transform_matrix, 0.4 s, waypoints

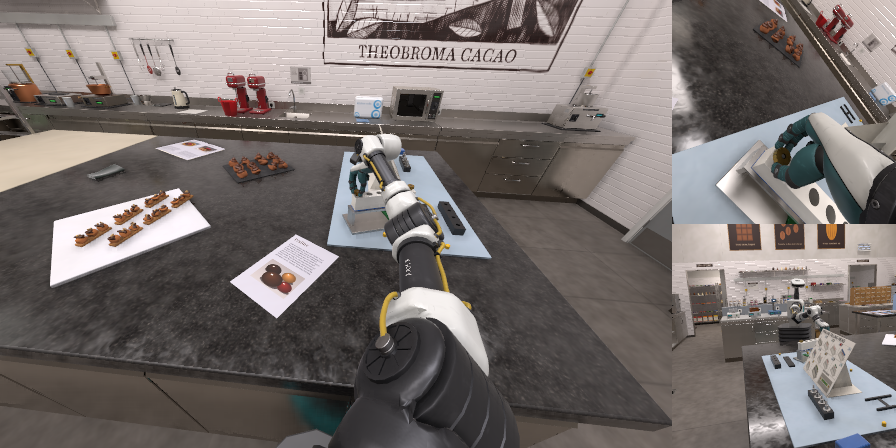R 383 -788 165, 0 0 -100, 88 -48 0, 20, tips 15 28 125, 24 62 126, 6 65 125, -10 40 65, -21 39 59. Base. Head -58 34. Camera 56 -83 563, 41 -70 -58, -85 -53 3
matrix: 0.476 0.879 0.002 0.383 0.879 -0.476 -0.002 -0.788 -0.001 0.002 -1.000 0.165; gripper: 0.020; thumb: 0.015 0.028 0.125; index: 0.024 0.062 0.126; middle: 0.006 0.065 0.125; ring: -0.010 0.040 0.065; little: -0.021 0.039 0.059
base: 0.000 0.000 0.000
head: -1.016 0.599

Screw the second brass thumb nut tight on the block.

matrix: 0.791 0.611 -0.001 0.382 0.611 -0.791 0.002 -0.787 0.001 -0.002 -1.000 0.166; gripper: 0.003; thumb: 0.019 0.060 0.112; index: 0.021 0.044 0.119; middle: 0.005 0.049 0.118; ring: -0.010 0.040 0.060; little: -0.020 0.039 0.055
